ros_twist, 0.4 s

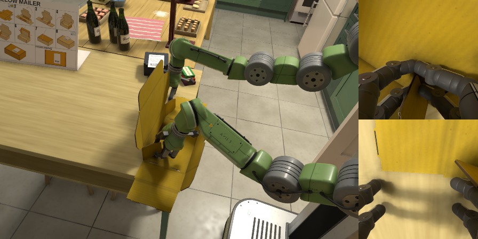R 682 -219 799, 13 4 -99, -11 99 3, 84, tips 18 -53 147, 18 48 147, -18 53 146, -18 -53 147. L 593 75 798, 37 -3 -93, -57 78 -25, 0, tips 18 1 142, 18 -8 144, -18 -8 146, -18 7 146. Base. Camera 401 627 1538, 18 -69 -70, -94 -33 9

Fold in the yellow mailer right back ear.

right_twist: {linear: {x: -0.130, y: 0.043, z: 0.006}, angular: {x: -0.03, y: 0.08, z: -0.01}}
right_gripper: {position: 0.093}
right_thumb: {thumb_x: 0.000, thumb_y: 0.000, thumb_z: 0.000}
right_index: {index_x: 0.000, index_y: 0.005, index_z: -0.001}
right_middle: {middle_x: 0.000, middle_y: 0.000, middle_z: 0.000}
right_ring: {ring_x: 0.000, ring_y: 0.000, ring_z: 0.000}
left_twist: {linear: {x: -0.001, y: -0.001, z: 0.000}, angular: {x: 0.00, y: 0.00, z: 0.00}}
left_gripper: {position: 0.000}
left_thumb: {thumb_x: 0.000, thumb_y: 0.000, thumb_z: 0.000}
left_index: {index_x: 0.000, index_y: 0.000, index_z: 0.000}
left_middle: {middle_x: 0.000, middle_y: 0.000, middle_z: 0.000}
left_ring: {ring_x: 0.000, ring_y: 0.000, ring_z: 0.000}
cmd_vel: {linear: {x: 0.000, y: 0.000}, angular: {z: 0.000}}
